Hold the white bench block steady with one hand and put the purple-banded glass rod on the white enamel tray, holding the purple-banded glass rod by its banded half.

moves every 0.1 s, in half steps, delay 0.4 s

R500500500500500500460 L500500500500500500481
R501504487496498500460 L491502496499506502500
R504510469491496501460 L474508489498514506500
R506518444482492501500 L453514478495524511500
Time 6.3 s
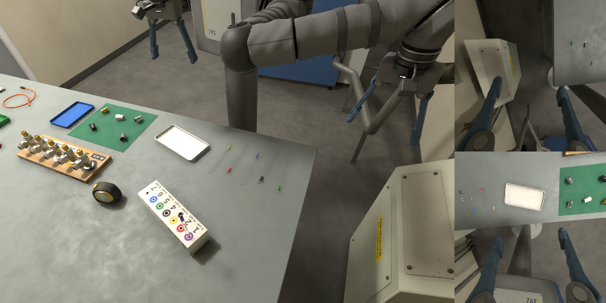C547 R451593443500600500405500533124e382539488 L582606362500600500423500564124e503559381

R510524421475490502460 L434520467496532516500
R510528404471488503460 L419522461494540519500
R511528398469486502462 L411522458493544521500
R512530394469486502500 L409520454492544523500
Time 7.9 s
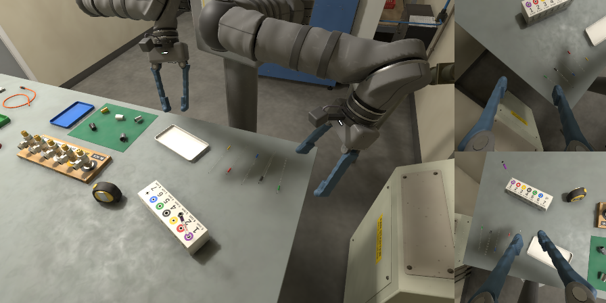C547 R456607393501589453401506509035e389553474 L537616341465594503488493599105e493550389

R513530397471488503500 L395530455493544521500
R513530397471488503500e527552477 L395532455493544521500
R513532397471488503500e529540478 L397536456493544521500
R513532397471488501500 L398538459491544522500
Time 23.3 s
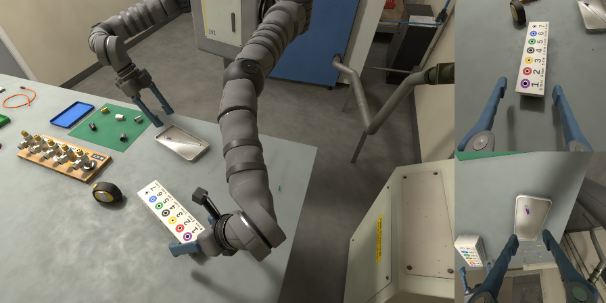C547 R436634423543589484534500594063e369593506 L469646321443575534569521569105e503577380

L506476496
hold
R500500500
hold
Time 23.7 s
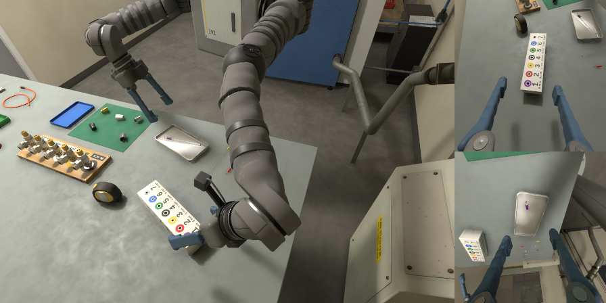C547 R435628424543589484534500594087e368590505 L472633320443575534569521569105e504569379

hold
hold
hold
hold
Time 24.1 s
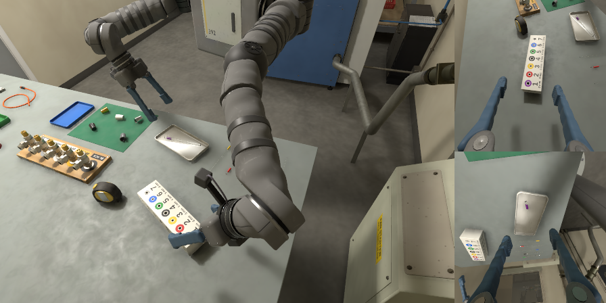C547 R435628424543589484534500594087e368590505 L472632319443575534569521569105e505569379

hold
hold
hold
hold
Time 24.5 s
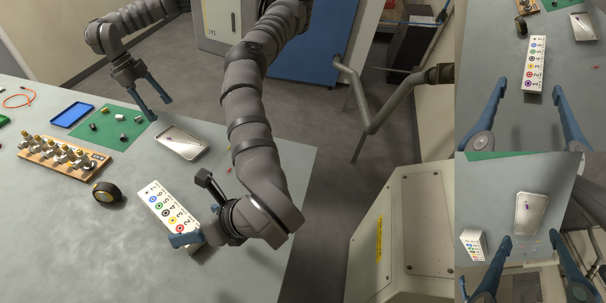C547 R435628424544589484534500594087e368590505 L472632319443575534569521569105e505569379

hold
hold
hold
hold
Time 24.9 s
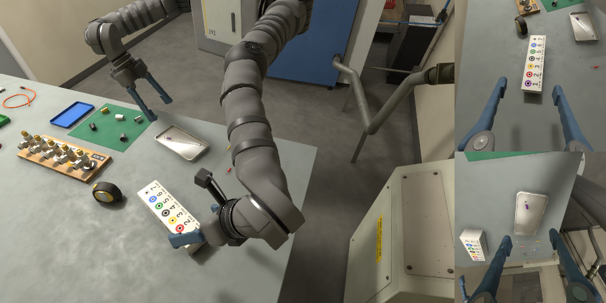C547 R435628424544589484534500594087e368590505 L472632319443575534569521569105e505569379

done
